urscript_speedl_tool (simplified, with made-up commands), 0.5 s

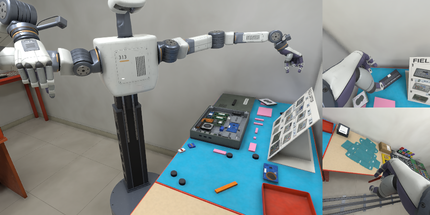R -314 175 529, 0 100 0, 58 0 -82, 15, tips 15 25 125, 15 68 125, 6 43 74, -10 41 66, -22 39 60. L 739 327 1151, -1 96 -29, -100 0 1, 32, tips 15 -14 125, 15 -79 125, 6 -44 74, -10 -40 66, -21 -39 60. Base. Camera 628, -2 41 91, 100 5 0

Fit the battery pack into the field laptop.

right: speedl(in_tool([0.000, 0.000, 0.000, 0.00, 0.00, 0.00]), a=5)
right: rq_move(215)
right: set_thumb([0.000, 0.000, 0.000])
right: set_index([0.000, 0.000, 0.000])
right: set_middle([0.000, 0.000, 0.000])
right: set_ring([0.000, 0.000, 0.000])
right: set_little([0.000, 0.000, 0.000])
left: speedl(in_tool([-0.009, -0.055, 0.004, 0.07, 0.04, -0.24]), a=5)
left: rq_move(169)
left: set_thumb([0.000, 0.000, 0.000])
left: set_index([0.000, 0.000, 0.000])
left: set_middle([0.000, 0.000, 0.000])
left: set_ring([0.000, 0.000, 0.000])
left: set_little([0.000, 0.000, 0.000])
set_base([0.000, 0.000, 0.000])
